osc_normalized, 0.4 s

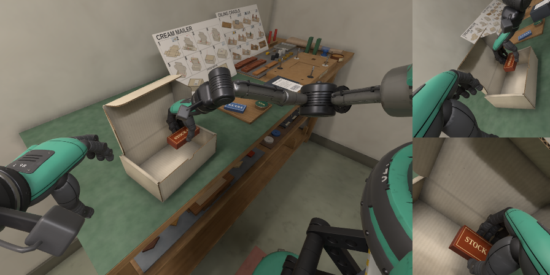R 558 -33 92, 10 1 -99, 99 -1 10, 38, tips 16 20 124, 21 72 125, 4 72 125, -13 72 121, -27 68 109. L 489 238 201, 19 -28 -94, -53 78 -34, 80, tips 15 1 124, 21 -94 125, 4 -94 125, -12 -95 122, -27 -95 107. Base. Camera 213 290 477, 47 -60 -65, -79 -61 -1

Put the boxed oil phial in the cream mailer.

[0.101, -0.004, -0.269, 0.000, 0.000, 0.000, 0.53, 0.000, 0.000, 0.000, 0.000, 0.000, 0.000, 0.000, 0.000, 0.000, 0.000, 0.000, 0.000, 0.000, 0.000, 0.000, 0.000, 0.000, 0.000, 0.000, 0.000, 0.000, -0.67, 0.000, 0.000, 0.000, 0.000, 0.000, 0.000, 0.000, 0.000, 0.000, 0.000, 0.000, 0.000, 0.000, 0.000, 0.000, 0.000, 0.000, 0.000]
